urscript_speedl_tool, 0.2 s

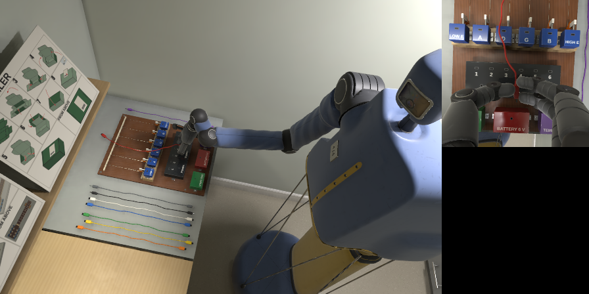R -19 1458 948, -26 96 4, 18 0 98, 4, tips 0 -12 158, 15 11 160, -15 17 159. Base. Camera 1557, 10 83 55, 99 -12 0

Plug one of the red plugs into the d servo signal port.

speedl(in_tool([-0.018, -0.021, 0.097, 0.01, -0.13, 0.00]), a=5)
rq_move(254)
set_thumb([0.000, 0.000, 0.000])
set_index([0.000, 0.000, 0.000])
set_middle([0.000, 0.000, 0.000])
set_base([0.000, 0.000, 0.00])
